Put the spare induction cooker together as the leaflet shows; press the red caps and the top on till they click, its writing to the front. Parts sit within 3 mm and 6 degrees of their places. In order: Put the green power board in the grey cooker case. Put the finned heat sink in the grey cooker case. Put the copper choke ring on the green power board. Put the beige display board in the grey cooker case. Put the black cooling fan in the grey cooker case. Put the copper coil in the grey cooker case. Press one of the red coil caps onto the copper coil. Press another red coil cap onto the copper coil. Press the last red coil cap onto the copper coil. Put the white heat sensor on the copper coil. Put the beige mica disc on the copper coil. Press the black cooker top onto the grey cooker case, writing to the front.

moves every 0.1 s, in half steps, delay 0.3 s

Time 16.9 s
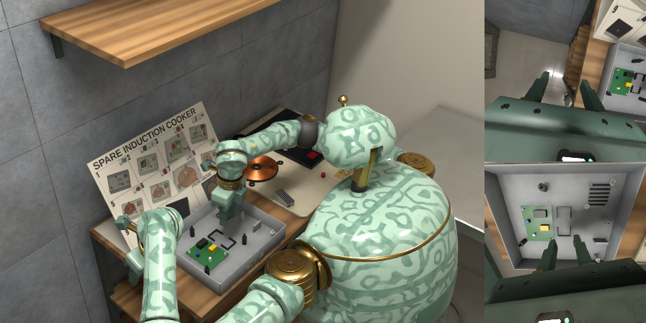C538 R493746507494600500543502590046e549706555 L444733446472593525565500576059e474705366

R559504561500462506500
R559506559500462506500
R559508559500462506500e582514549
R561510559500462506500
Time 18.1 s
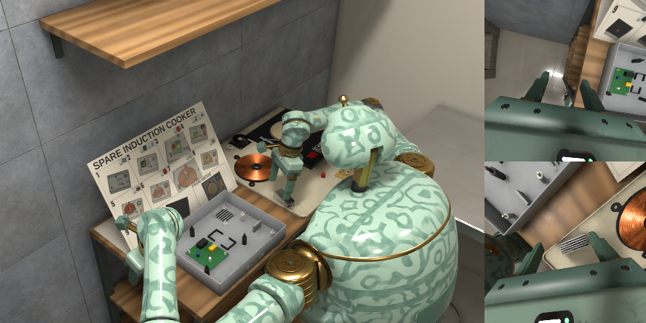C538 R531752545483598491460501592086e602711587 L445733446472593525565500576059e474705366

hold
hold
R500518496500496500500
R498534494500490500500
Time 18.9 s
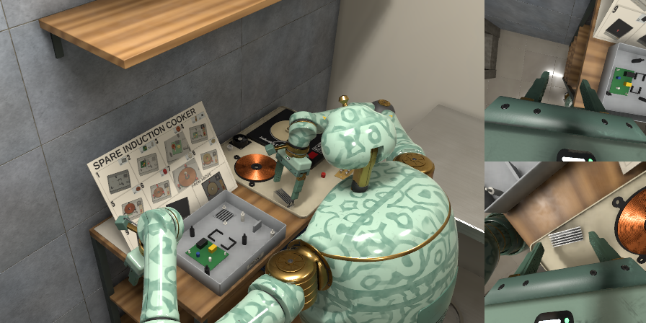C538 R535757549482598489449500586086e609713587 L445733446472593525565500576059e474705366

R502516498
hold
hold
R500498500
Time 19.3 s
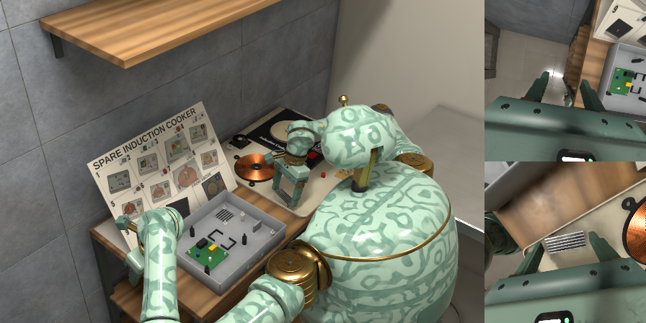C538 R534764548483598489446500584086e609717587 L445733446472593525565500576059e474705366

R500498500500500500460
R500498500500500500460
R500498500500500500460
R500498500500500500490
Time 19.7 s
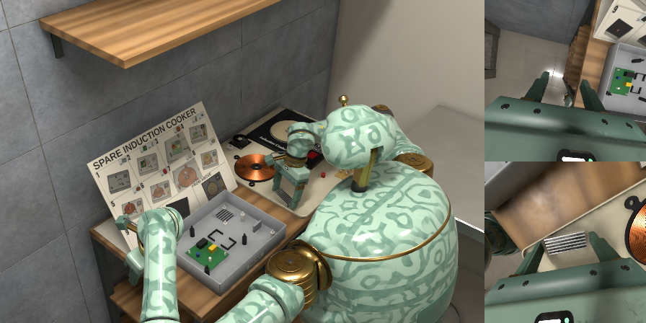C538 R535764548483598489446500584085e609717587 L445733446472593525565500576059e474705366

R502500500500500500490
R502500500500500500490
hold
hold
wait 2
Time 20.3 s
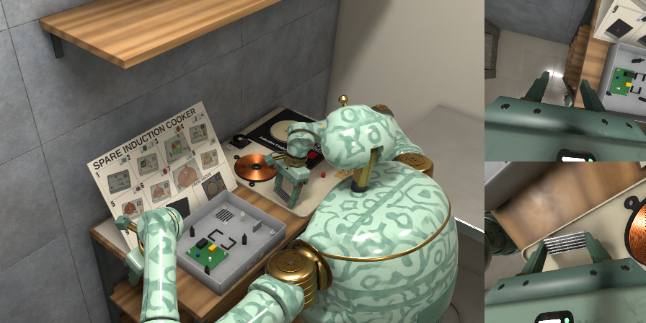C538 R535764548483598489446500584070e609717587 L445733446472593525565500576059e474705366

R500476500
R498450498
R489424489500498500500
R476412478500494500500
R452432458502490500500
R433462437500488500500
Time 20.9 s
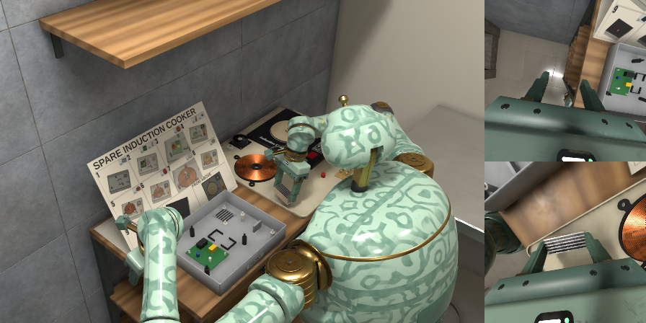C538 R534758548483598489446500584070e608714587 L445733446472593525565500576059e474705366

R422482426500486500500
R420492424500486502500
R418498424500486502500
R418500424498486502500
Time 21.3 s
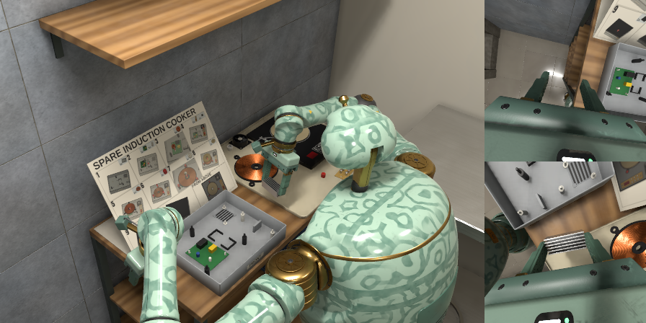C538 R523745538484598488440500580070e593706585 L444733446472593524565500576059e474705366

R418500424498484502500
R418500424500484502500
R422510428500486502500
R429526436500488502500e435518435
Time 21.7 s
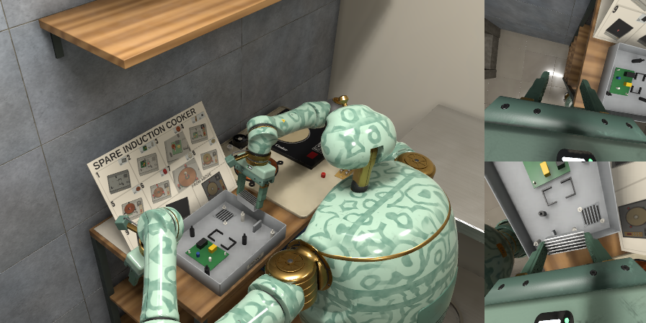C538 R505745522486598486432500573070e571704576 L445733446472593524565500576059e474705366

R455552460
R480572482498498502500
R498566496
R502544500
